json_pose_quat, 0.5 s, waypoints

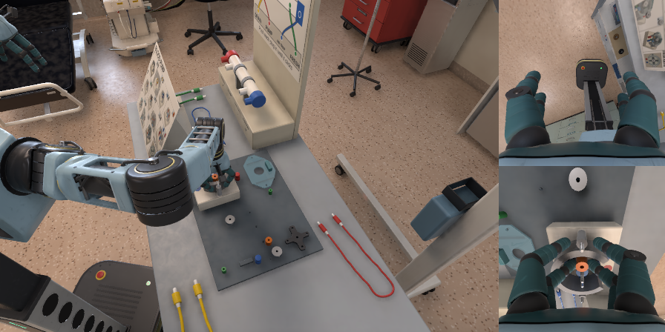R 286 -487 103, 0 1 -100, -51 86 1, 31, tips 18 -23 131, 19 23 131, -19 15 130, -19 -15 129. L 446 138 356, 0 0 -100, 0 -100 0, 112, tips 19 66 131, 19 -66 131, -19 -66 131, -19 66 131. Base. Camera -233 -677 848, 62 10 -78, 16 -99 0
{"right": {"position": [0.286, -0.487, 0.103], "rotation": [0.002, -0.265, 0.964, 0.006], "gripper": 0.031, "thumb": [0.018, -0.023, 0.131], "index": [0.019, 0.023, 0.131], "middle": [-0.019, 0.015, 0.130], "ring": [-0.019, -0.015, 0.129]}, "left": {"position": [0.446, 0.138, 0.356], "rotation": [0.001, -1.000, 0.000, 0.001], "gripper": 0.112, "thumb": [0.019, 0.066, 0.131], "index": [0.019, -0.066, 0.131], "middle": [-0.019, -0.066, 0.131], "ring": [-0.019, 0.066, 0.131]}, "base": [0.000, 0.000, 0.000]}

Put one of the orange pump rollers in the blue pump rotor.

{"right": {"position": [0.286, -0.487, 0.101], "rotation": [0.003, -0.271, 0.963, 0.005], "middle": [-0.019, 0.022, 0.130], "ring": [-0.019, -0.022, 0.129]}}
